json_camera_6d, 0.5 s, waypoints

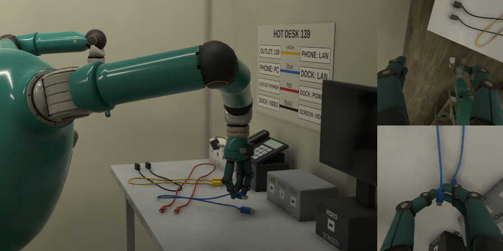R 124 172 1421, 0 99 17, 61 -13 78, 8, tips 0 -13 144, 12 11 146, -12 12 146. L -308 -53 1858, 0 99 17, 58 14 -81, 126, tips 0 75 145, 12 -74 147, -12 -74 147. Base. Camera 471, 0 -99 -17
{"right": {"position": [0.124, 0.172, 1.421], "rotation": [-0.794, -0.106, 0.599, 0.608, -0.135, 0.782], "gripper": 0.008, "thumb": [0.000, -0.013, 0.144], "index": [0.012, 0.011, 0.146], "middle": [-0.012, 0.012, 0.146]}, "left": {"position": [-0.308, -0.053, 1.858], "rotation": [0.818, -0.099, 0.567, 0.576, 0.140, -0.806], "gripper": 0.126, "thumb": [0.000, 0.075, 0.145], "index": [0.012, -0.074, 0.147], "middle": [-0.012, -0.074, 0.147]}, "base": [0.000, 0.000, 0.000]}

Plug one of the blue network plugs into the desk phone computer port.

{"right": {"position": [-0.027, 0.083, 1.510], "rotation": [-0.994, -0.021, 0.108, 0.110, -0.161, 0.981], "gripper": 0.000, "thumb": [0.000, 0.008, 0.133], "index": [0.012, -0.005, 0.138], "middle": [-0.012, -0.005, 0.138]}, "left": {"position": [-0.308, -0.053, 1.858], "rotation": [0.818, -0.098, 0.567, 0.576, 0.140, -0.806], "gripper": 0.126, "thumb": [0.000, 0.075, 0.145], "index": [0.012, -0.074, 0.147], "middle": [-0.012, -0.074, 0.147]}, "base": [0.000, 0.000, 0.000]}
